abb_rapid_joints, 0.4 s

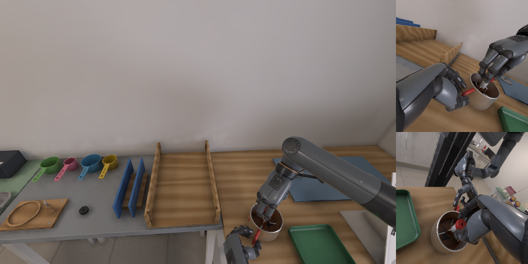R joints 45 55 -46 96 106 -93 -91, 490 -186 92, 0 0 -100, -70 71 0, 24, tips 16 25 124, 25 66 125, 6 66 125, -14 43 56. L joints 16 17 -81 97 -50 -72 161, 420 -132 46, 54 -67 -50, -78 -63 1, 18, tips 17 -29 123, 25 -64 125, 6 -64 124, -13 -40 66. Torso joints 718. Base. Camera 138 10 649, 81 8 -59, 10 -99 0
T_ROB_R: MoveAbsJ [44.7,55.2,-46.4,96.1,106.2,-92.7,-90.8], vmax, fine, tool0;
T_ROB_R: g_MoveTo 23.7;
T_ROB_R: Set_thumb [15.8,25.5,123.6];
T_ROB_R: Set_index [25.2,65.6,124.6];
T_ROB_R: Set_middle [5.6,65.9,124.7];
T_ROB_R: Set_ring [-13.6,43.4,56.2];
T_ROB_L: MoveAbsJ [15.6,16.7,-81.2,96.8,-49.9,-71.9,161.4], vmax, fine, tool0;
T_ROB_L: g_MoveTo 18.3;
T_ROB_L: Set_thumb [16.9,-29.2,123.4];
T_ROB_L: Set_index [25.1,-64.1,124.6];
T_ROB_L: Set_middle [5.6,-63.8,124.5];
T_ROB_L: Set_ring [-13.1,-40.4,66.5];
Set_torso [718.0];
Set_base [0.0,0.0,0.0];

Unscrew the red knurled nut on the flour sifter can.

T_ROB_R: MoveAbsJ [32.4,67.4,-40.9,111.6,100.6,-64.4,-54.8], vmax, fine, tool0;
T_ROB_R: g_MoveTo 34.1;
T_ROB_R: Set_thumb [16.9,21.1,123.4];
T_ROB_R: Set_index [26.2,72.1,124.7];
T_ROB_R: Set_middle [5.6,72.4,125.0];
T_ROB_R: Set_ring [-13.5,41.4,63.1];
T_ROB_L: MoveAbsJ [15.6,16.7,-81.2,96.9,-49.9,-71.9,161.4], vmax, fine, tool0;
T_ROB_L: g_MoveTo 18.1;
T_ROB_L: Set_thumb [16.8,-28.9,123.2];
T_ROB_L: Set_index [24.8,-63.9,124.5];
T_ROB_L: Set_middle [5.6,-64.0,124.5];
T_ROB_L: Set_ring [-13.2,-40.4,66.9];
